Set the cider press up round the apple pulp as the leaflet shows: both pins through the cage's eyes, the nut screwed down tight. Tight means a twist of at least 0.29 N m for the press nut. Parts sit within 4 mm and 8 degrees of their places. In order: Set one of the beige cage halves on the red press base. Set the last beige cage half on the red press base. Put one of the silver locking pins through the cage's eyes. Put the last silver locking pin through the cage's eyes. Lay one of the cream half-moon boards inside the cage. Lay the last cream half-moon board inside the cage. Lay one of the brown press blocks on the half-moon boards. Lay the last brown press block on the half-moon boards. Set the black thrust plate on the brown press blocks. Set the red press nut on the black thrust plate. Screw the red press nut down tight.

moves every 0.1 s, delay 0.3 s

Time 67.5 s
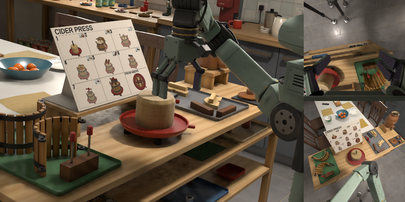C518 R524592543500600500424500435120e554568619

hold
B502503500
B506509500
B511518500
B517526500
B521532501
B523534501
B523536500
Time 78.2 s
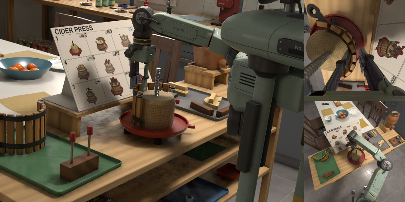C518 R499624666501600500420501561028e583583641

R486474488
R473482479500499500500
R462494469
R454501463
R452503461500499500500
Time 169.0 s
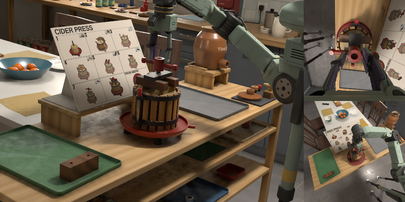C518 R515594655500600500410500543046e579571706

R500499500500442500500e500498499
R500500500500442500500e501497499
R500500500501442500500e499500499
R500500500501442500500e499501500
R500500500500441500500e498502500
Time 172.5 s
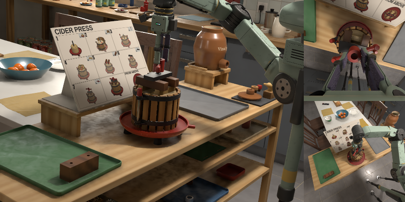C518 R515595655500600500548500588036e584563705

R501500500500554500500e500502501
R501500500500556500500e502499500
R501500500500553500500
R501500500500545501500
R501500500500533500500
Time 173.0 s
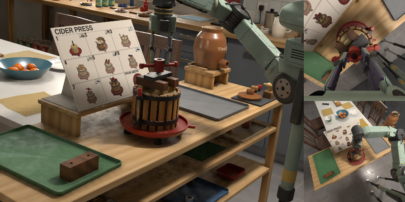C518 R515595655500600500600500501036e584563704

R501500500500518500500
hold
R501500500500501500500
hold
hold
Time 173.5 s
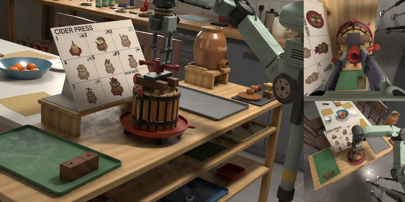C518 R515595655500600500576500435036e588557702

R501500500500496500515e497504502
R501500500500492500510
R501500500500483500500
R500500500500472500500
R499500500500459500500
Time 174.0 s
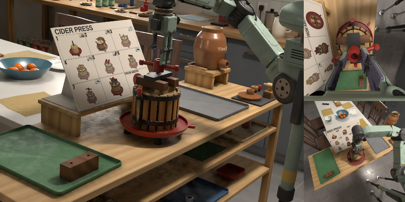C518 R515595655500600500576500435036e587558703

R500500500501450500500
R500500500501446500500e487521505
R500500500500446500500
R499501500500445499500
R500501500501445500500e493509501
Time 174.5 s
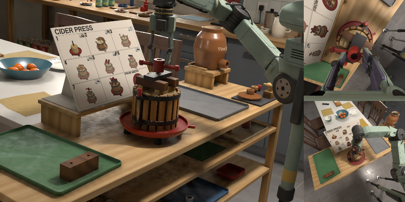C518 R515595655500600500600500492046e584564705

R500500500500444500500e498504501
R500500500500445500500e500500500
R500500500500446500500e499501500
R500500500501446500500e500500500
R500500500501445500500e500500500
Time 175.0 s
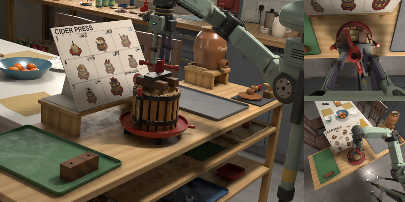C518 R515595655500600500557500582046e579571706

R500500500500445500500e501497499
R500500500500445500500e500501500
R500500500500445500500e501499500
R500500500500445500500e499501500
R500500500500446500500e500499500
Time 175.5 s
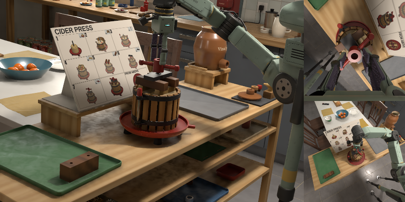C518 R515595655500600500458500591046e579571706

R500500500500444500500e498502500
R500500500501445500500e500499499
R500500500501444500500e499501500
R500500500500445500500e501498500
R500500500500445499500
